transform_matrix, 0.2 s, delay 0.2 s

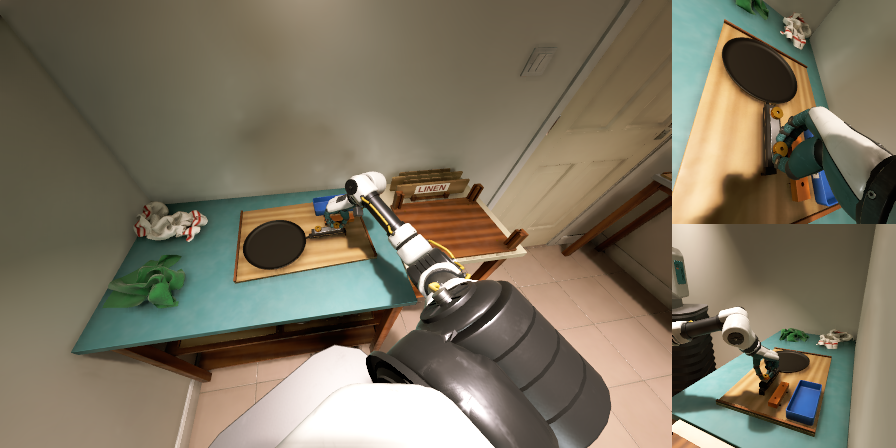R 497 -409 875, 0 -1 -100, 81 59 -1, 17, tips 16 31 124, 24 64 124, 6 63 124, -10 42 56, -22 41 51. Base. Head -38 47. Camera 60 -56 1493, 53 -42 -74, -62 -79 1
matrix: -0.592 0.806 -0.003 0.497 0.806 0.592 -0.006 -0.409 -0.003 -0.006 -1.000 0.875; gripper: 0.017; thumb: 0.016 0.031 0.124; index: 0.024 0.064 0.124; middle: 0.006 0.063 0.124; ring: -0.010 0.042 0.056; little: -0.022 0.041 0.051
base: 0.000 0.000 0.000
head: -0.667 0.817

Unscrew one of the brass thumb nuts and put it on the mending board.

matrix: -0.959 0.283 0.001 0.498 0.283 0.959 -0.001 -0.407 -0.001 -0.001 -1.000 0.875; gripper: 0.002; thumb: 0.016 0.040 0.121; index: 0.023 0.061 0.123; middle: 0.006 0.060 0.123; little: -0.021 0.041 0.052
head: -0.665 0.816
